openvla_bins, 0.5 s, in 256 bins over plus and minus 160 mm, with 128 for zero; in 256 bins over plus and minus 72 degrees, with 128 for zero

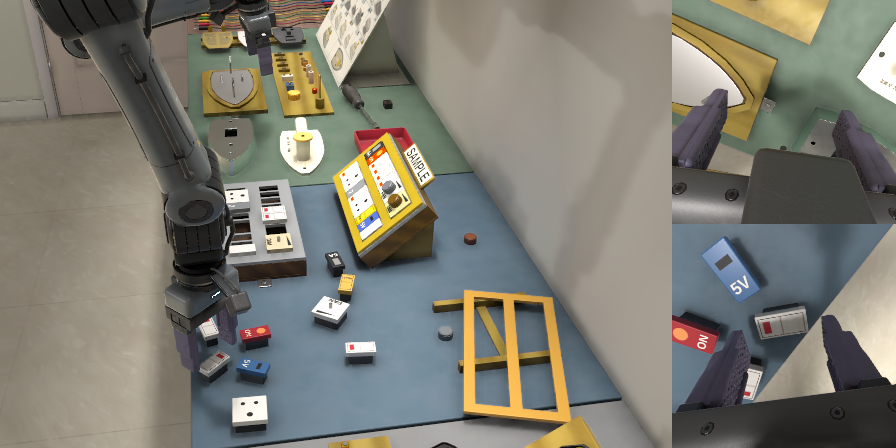R -181 176 1097, 0 84 54, -61 42 -67, 63. L -175 -379 1776, 6 75 66, 35 60 -71, 94. Base. Camera 789, 0 -84 -54

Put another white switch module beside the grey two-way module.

128 139 135 128 128 128 86 128 128 128 128 128 128 254 128 128 128
